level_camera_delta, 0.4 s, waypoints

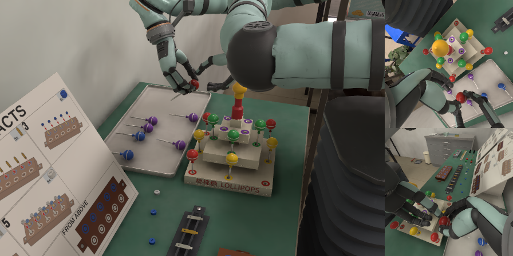R 8 422 853, 66 75 8, -28 35 -89, 18, tips 13 25 104, 20 56 105, 5 56 105. L 39 409 848, -78 59 20, -62 -78 -8, 32, tips 13 -17 104, 20 -62 105, 6 -62 105. Base. Camera 1398, 1 54 84, 100 -2 0

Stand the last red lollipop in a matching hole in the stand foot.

R500500500500500500485t501512497i499495499m500494498 L480513502503502495492t500495500i500505500m499505500 B500500500
